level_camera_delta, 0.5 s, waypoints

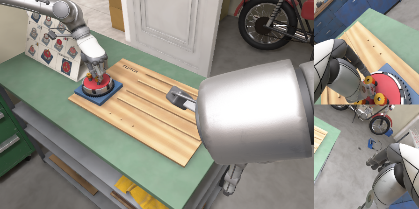R 144 355 220, 0 100 0, 76 0 65, 104, tips 9 -10 133, 25 112 135, 7 113 135, -11 113 131. L -231 566 713, 0 100 0, -73 0 69, 6, tips 16 -36 133, 17 -67 135, 7 -48 68, -11 -47 60. Camera 659, -1 71 71, 100 2 0

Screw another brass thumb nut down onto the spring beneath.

R499500499 L501500503500431501504t500504500i500498499m500500500r500500500
